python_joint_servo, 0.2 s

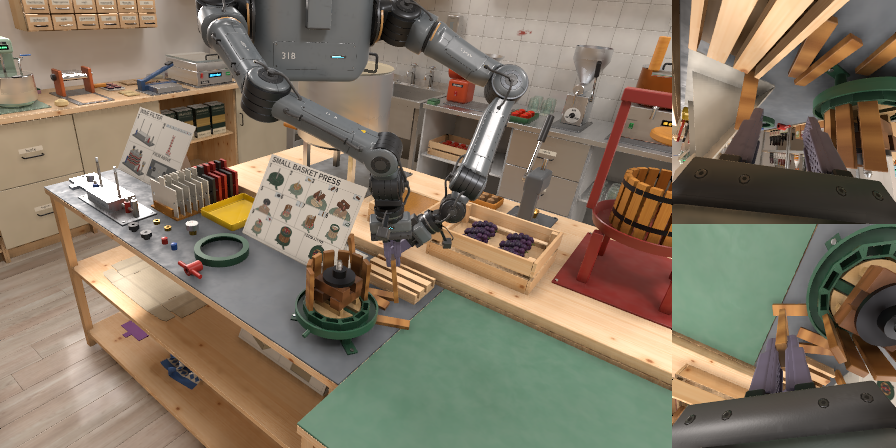R joints 67 -10 -101 54 -62 -9 -11, 453 138 219, 0 18 -98, -30 -94 -17, 11. L joints 56 53 -116 89 -26 26 9, 284 202 147, -25 -67 -70, 92 -39 5, 49. Torso joints 747. Base. Camera 1358 -256 817, -86 23 -46, 23 97 5
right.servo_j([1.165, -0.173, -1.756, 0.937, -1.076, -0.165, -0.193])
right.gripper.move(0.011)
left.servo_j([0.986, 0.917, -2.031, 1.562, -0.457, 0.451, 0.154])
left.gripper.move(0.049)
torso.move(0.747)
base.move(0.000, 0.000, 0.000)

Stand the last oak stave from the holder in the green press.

right.servo_j([1.171, -0.241, -1.781, 0.843, -1.175, -0.189, -0.125])
right.gripper.move(0.006)
left.servo_j([0.957, 0.869, -2.062, 1.636, -0.478, 0.293, 0.122])
